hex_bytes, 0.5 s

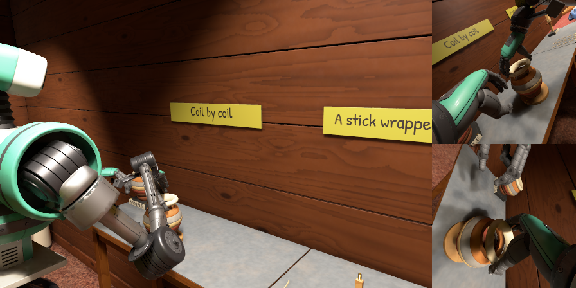R -215 423 1084, 37 91 19, -36 -5 93, 96, tips 16 -16 121, 22 108 123, 4 106 125, -12 100 122, -28 99 105. L -374 407 1126, 48 88 -1, -87 48 -13, 36, tips 15 -21 124, 24 -72 126, 7 -72 125, -10 -41 65, -21 -39 59. Base. Camera 584, -1 20 98, 100 4 0

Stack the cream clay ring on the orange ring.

83C84383A7F98007F2071800800800800800800800800800800800800800800800800800800800800800A15800800800800800800800800800800800800800800800800800800
